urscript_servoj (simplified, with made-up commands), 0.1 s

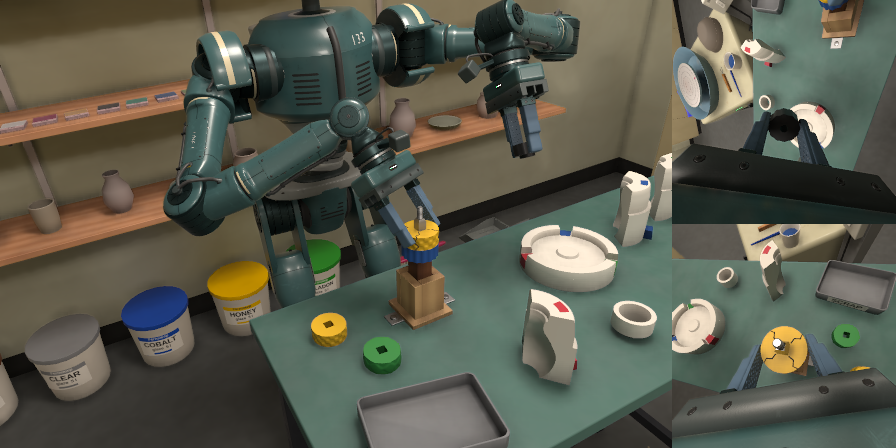R joints 58 25 -58 113 -141 89 45, 510 -35 162, 58 25 -78, 39 -92 -1, 59. L joints 92 47 -75 113 -108 88 146, 510 168 255, 51 -7 -86, -85 12 -51, 37. Torso joints 449. Base. Camera 1102 -405 580, -81 31 -50, 40 91 -8
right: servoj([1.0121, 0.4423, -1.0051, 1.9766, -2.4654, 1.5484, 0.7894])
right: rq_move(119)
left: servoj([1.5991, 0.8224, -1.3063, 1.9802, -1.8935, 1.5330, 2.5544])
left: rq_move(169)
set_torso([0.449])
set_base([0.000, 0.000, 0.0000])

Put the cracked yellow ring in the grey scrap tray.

right: servoj([1.0180, 0.4405, -1.0019, 1.9771, -2.4595, 1.5547, 0.7892])
right: rq_move(126)
left: rq_move(183)
set_base([0.000, 0.000, -0.0001])
